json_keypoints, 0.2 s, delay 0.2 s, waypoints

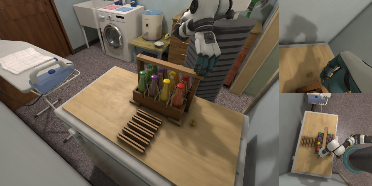R 544 -417 1109, 1 0 -100, 100 1 1, 1, tips 12 41 123, 21 51 124, 4 63 125, -12 60 122, -28 56 110. Base. Camera 957 -716 1425, -71 7 -70, 12 99 -3
{"arm": {"points": [543.2, -417.0, 1229.2, 533.7, -417.1, 1109.1, 554.8, -417.0, 1109.3], "thumb": [12.4, 40.8, 122.9], "index": [20.9, 50.8, 124.2], "middle": [4.3, 63.0, 125.2], "ring": [-12.5, 59.9, 122.3], "little": [-27.8, 56.0, 109.6]}, "base": [0.0, 0.0, 0.000]}

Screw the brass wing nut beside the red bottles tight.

{"arm": {"points": [546.2, -415.1, 1229.2, 536.8, -412.6, 1109.2, 556.1, -418.1, 1109.2], "thumb": [21.6, 75.8, 101.9], "index": [19.1, 36.5, 116.9], "middle": [4.6, 49.0, 118.7], "ring": [-11.2, 48.9, 117.5], "little": [-27.8, 56.2, 109.7]}, "base": [0.4, -0.2, 0.000]}
